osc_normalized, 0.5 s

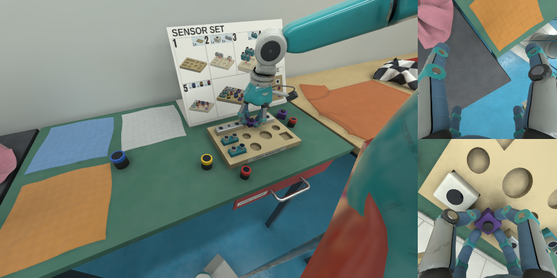R 355 -440 817, 2 0 -100, 34 94 1, 32, tips 0 -22 123, 23 0 123, 0 23 123, -22 0 122. L 459 234 1050, 0 -1 -100, -21 -98 1, 126, tips 0 73 123, 73 0 123, 0 -73 123, -73 0 123. Base. Head -42 44. Camera 137 -55 1136, 53 -48 -70, -67 -74 0

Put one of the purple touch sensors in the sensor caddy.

[-0.003, 0.001, 0.083, 0.000, 0.001, 0.007, 0.28, 0.000, -0.027, 0.004, 0.022, 0.000, 0.008, 0.000, 0.030, 0.005, -0.025, 0.000, 0.010, 0.000, 0.000, 0.000, 0.000, 0.000, 0.000, -1.00, 0.000, 0.000, 0.000, 0.000, 0.000, 0.000, 0.000, 0.000, 0.000, 0.000, 0.000, 0.000, 0.000, 0.000, 0.000, 0.000, 0.000]
